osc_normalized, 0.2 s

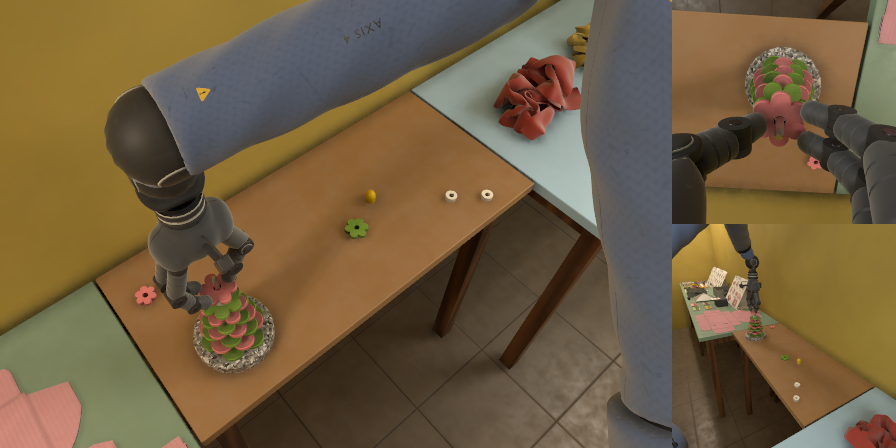R 611 -553 196, -1 -1 -100, 68 73 -1, 28, tips 0 -26 176, 15 24 178, -15 24 178. Base. Camera 378 -192 893, 8 -57 -82, -99 -13 0

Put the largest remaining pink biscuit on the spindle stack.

[0.001, 0.000, -0.074, 0.000, 0.000, 0.000, 0.83, 0.000, 0.000, 0.000, 0.000, 0.000, 0.000, 0.000, 0.000, 0.000, 0.000, 0.000, 0.000]
